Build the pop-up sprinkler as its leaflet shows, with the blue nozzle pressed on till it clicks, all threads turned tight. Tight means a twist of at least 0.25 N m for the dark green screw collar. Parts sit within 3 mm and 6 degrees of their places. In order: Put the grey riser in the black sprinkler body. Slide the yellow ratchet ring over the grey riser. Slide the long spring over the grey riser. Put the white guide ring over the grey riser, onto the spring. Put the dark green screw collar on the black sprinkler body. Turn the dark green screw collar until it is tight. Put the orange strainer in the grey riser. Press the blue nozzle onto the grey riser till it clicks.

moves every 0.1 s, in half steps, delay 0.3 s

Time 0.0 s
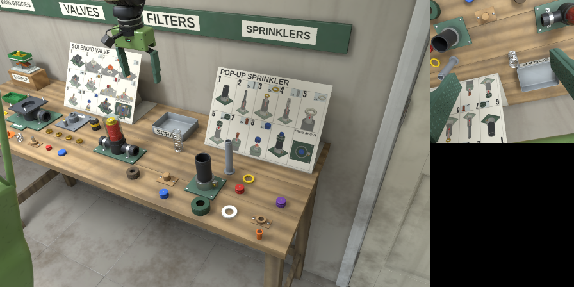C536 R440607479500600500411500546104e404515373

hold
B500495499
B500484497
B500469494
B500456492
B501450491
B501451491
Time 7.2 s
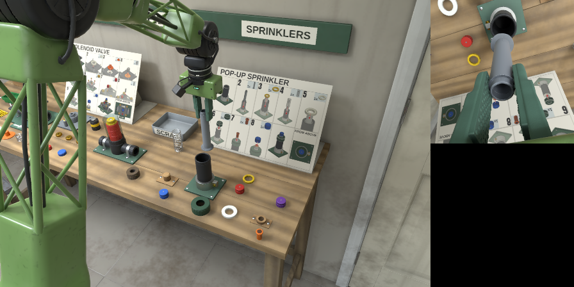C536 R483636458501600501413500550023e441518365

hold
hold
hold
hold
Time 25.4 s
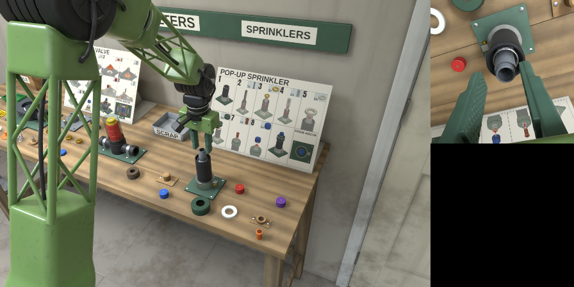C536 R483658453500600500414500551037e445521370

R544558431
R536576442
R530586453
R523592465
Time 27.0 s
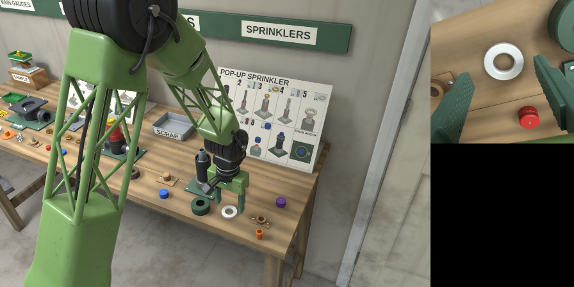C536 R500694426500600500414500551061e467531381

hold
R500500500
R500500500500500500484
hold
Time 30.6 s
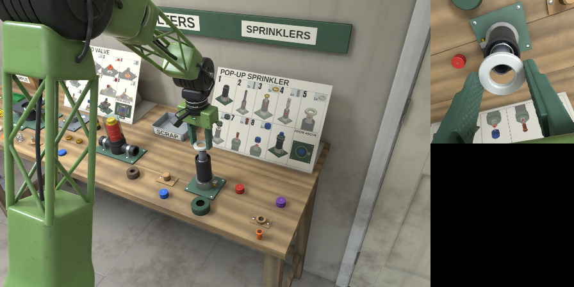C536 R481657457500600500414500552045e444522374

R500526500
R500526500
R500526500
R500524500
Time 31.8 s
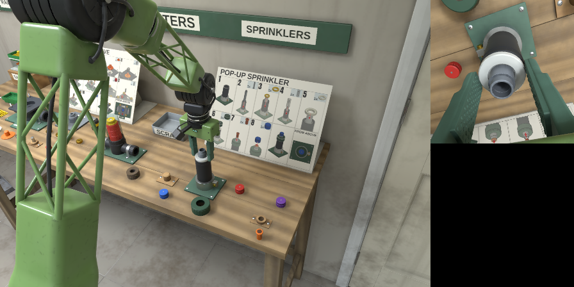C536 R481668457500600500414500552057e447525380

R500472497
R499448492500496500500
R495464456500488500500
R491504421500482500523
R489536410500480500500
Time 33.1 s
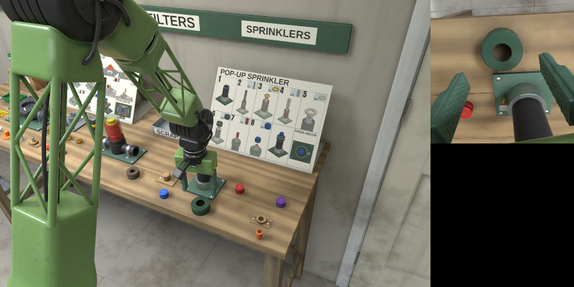C536 R478683432500600501403500523080e450524375

R499498502500500500500
hold
R500500500
R500504500500500500489
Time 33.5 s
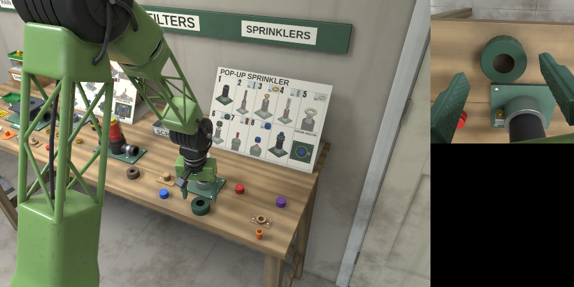C536 R478686431500600500402500519080e450525377

R500516500
R499532502
R500540503
R500540503
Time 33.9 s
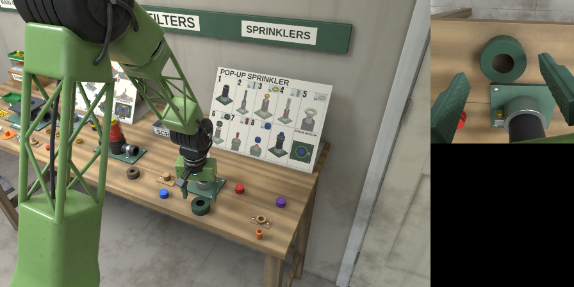C536 R478687431500600500402500519069e451525378

R500532500
R498526499
R498514499
hold
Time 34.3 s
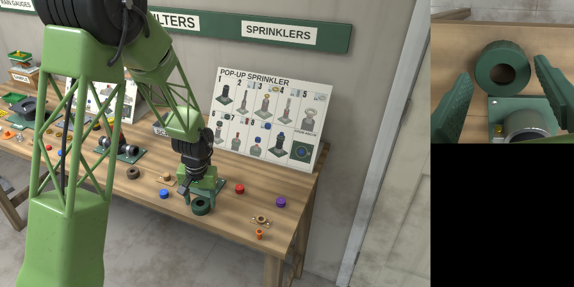C536 R478696432500600500402500519069e454529385

hold
R500500500500500500481
hold
hold
hold
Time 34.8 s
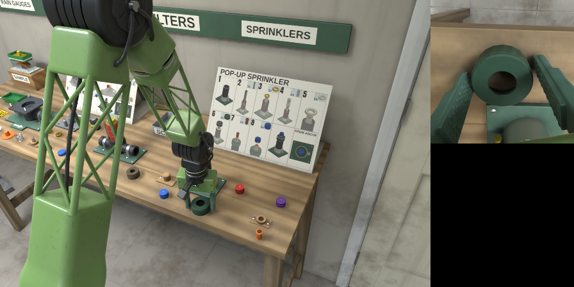C536 R478697432500600500402500519069e455530386

hold
hold
hold
hold
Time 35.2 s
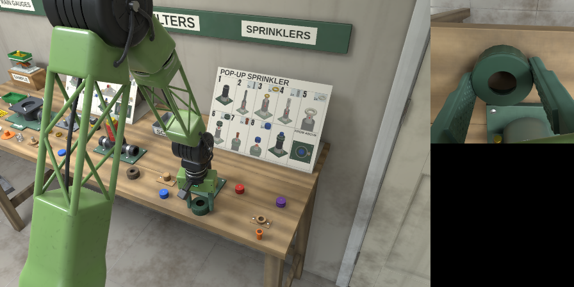C536 R478698432500600500402500519058e455530387

R502468501500496500500
R500434503500492500500
R499408504500482500500
R502400511500472500500
R504394518500468500500
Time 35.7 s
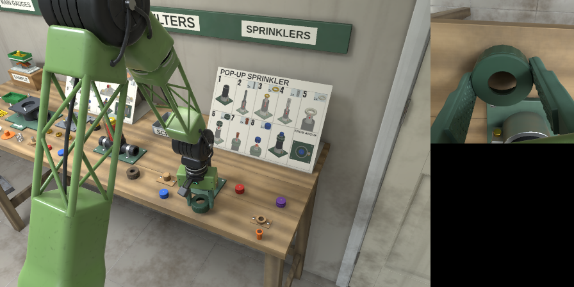C536 R478693432500600500401500517058e454529384

R503394527500468500500
R505402541500468500500
R506408552500468500500
R509428572500466500500
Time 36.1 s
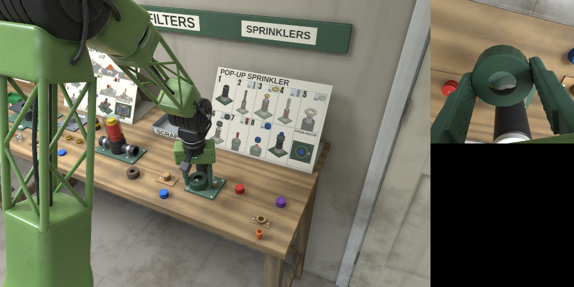C536 R479668436500600500400500494058e444519366

R510452584500466500500
R510494574500468500500
R508524550500470500500
R504526525500482500500
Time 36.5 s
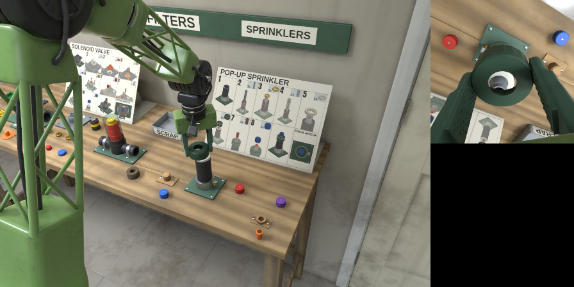C536 R480652448500600500404500472058e441518364

hold
hold
hold
R500514500
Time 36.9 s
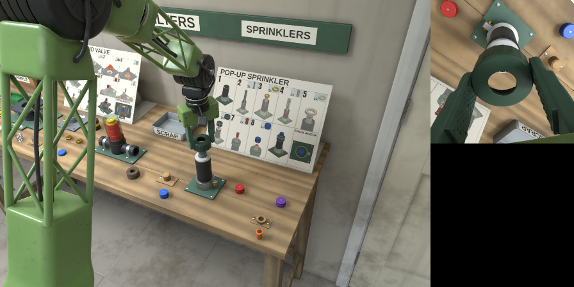C536 R481655457500600500410500456058e444522373

R500526500
R500530500
R500528500
R500528500
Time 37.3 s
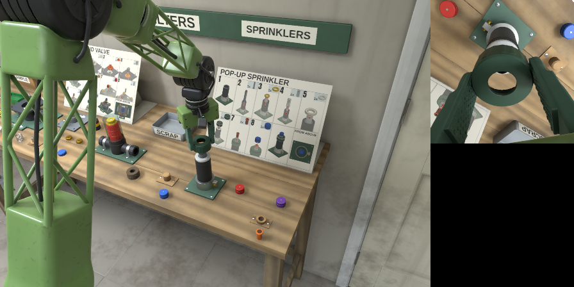C536 R481658457500600500410500456058e444522374

R500530500
R500528500
R500526500
R500516500
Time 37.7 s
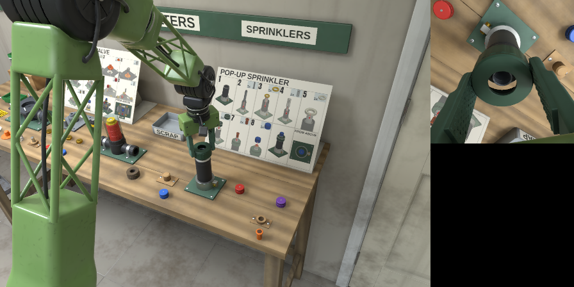C536 R481664457500600500410500456058e446524378

hold
hold
R501502498500532500500
R501502498500566500500
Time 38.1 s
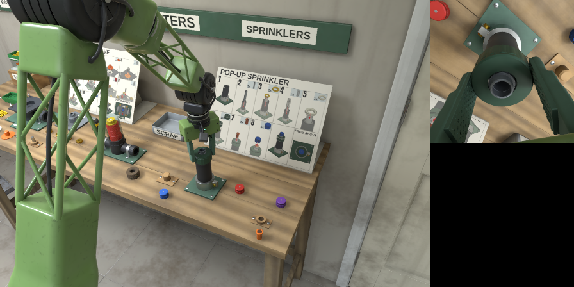C536 R481668457500600500410500456058e447525380

R500504500500580500500
R500504500500582500500
R503504500500582500500
R503504500500582500500
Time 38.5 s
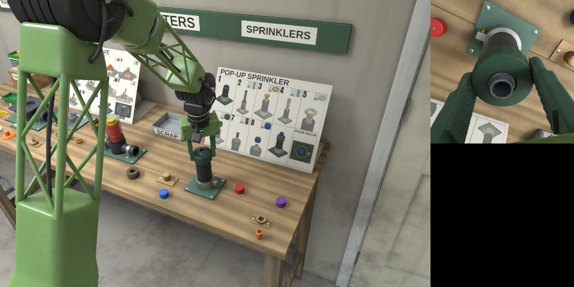C536 R481668457500600500400500493058e447525380

R503504500500582500500
R501504498500582500500
R503504500500582500500
R503504500500582500500
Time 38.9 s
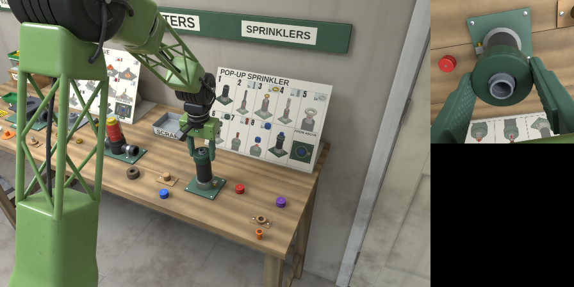C536 R481668457500600500414500552058e447525380

R503504500500582500500
R503504500500582500500
R503504500500582500500
R503504500500582500500
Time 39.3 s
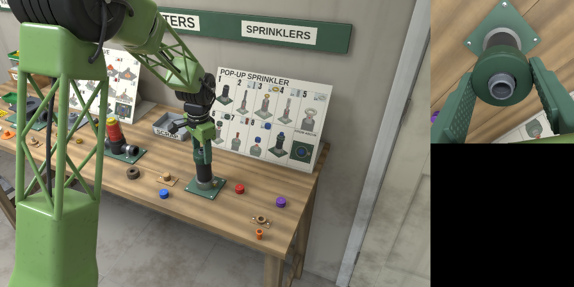C536 R481668457500600500459500591058e447525380

R501504498500582500500
R501504498500582500500
R501504498500580500500
R503504500500580500500
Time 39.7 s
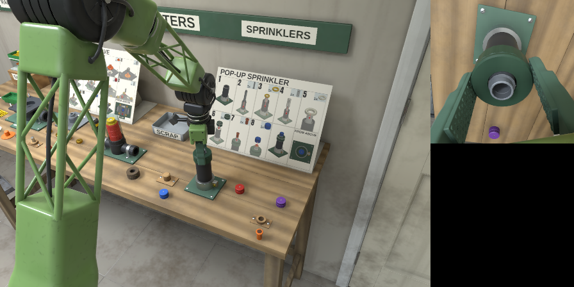C536 R481668457500600500519500598058e447525380

R501504498500582500500
R501504498500582500500
R501504498500582500500
R501504498500582500500
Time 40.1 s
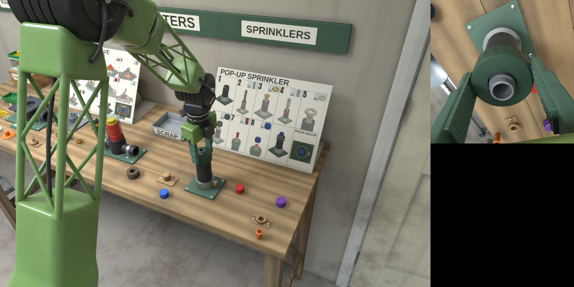C536 R481668457500600500572500570058e447525380

R501504498500582500500
R501504498500582500500
R501504498499576502510
R501504498500548500500
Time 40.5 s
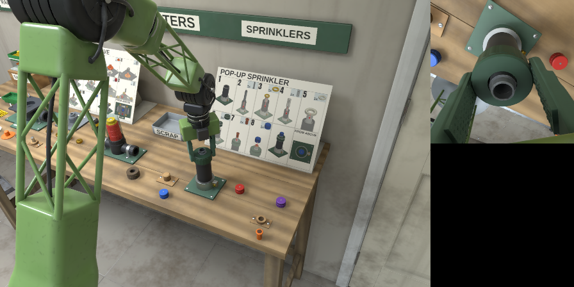C536 R481668457500600500597500524058e447525380

R501504498500518500500
R500500500
R500500500500494500500
R500500500500466500500
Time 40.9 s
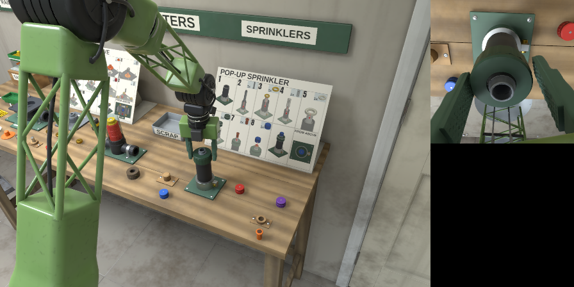C536 R481669457500600500598500480068e447525380

R500500500500436500500
R500500500500420500500
R500500500500418500500
R500500500500418500500
